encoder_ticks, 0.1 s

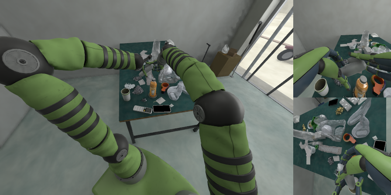R joints -59 58 -20 56 10 44 113, 608 415 359, 7 91 -40, 54 -37 -75, 43, tips 14 14 147, 23 71 144, 6 72 144. L joints -6 -8 -11 126 -85 39 122, 550 428 317, 47 -9 -88, -40 -91 -12, 59, tips 15 -6 146, 23 -79 144, 6 -81 144. Torso joints 380. Camera 37 48 742, 55 38 -74, 57 -82 0
1380,2704,1822,2687,2164,2547,3336,43,14,14,147,23,71,144,6,72,144,1975,1952,1925,3482,1079,2489,3441,59,15,-6,146,23,-79,144,6,-81,144,380

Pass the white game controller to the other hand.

1378,2704,1822,2688,2164,2546,3338,28,18,39,147,21,51,138,6,61,141,1968,1908,1931,3472,1140,2512,3362,78,15,6,144,23,-87,144,6,-87,144,380
